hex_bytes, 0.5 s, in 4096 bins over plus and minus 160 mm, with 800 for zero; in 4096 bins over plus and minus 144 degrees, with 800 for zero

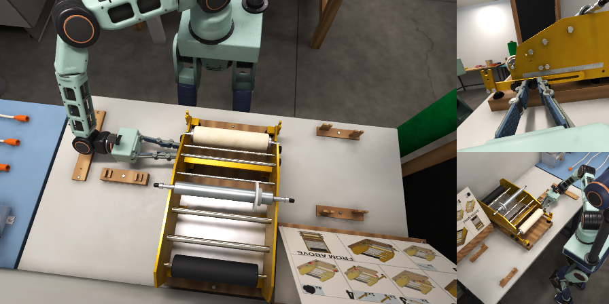R -154 793 280, 99 0 -11, -11 -12 -99, 22. Base. Camera 871, 1 94 33, 100 -1 0

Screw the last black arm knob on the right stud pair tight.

8027FD7FC7FB802B74E83800800800
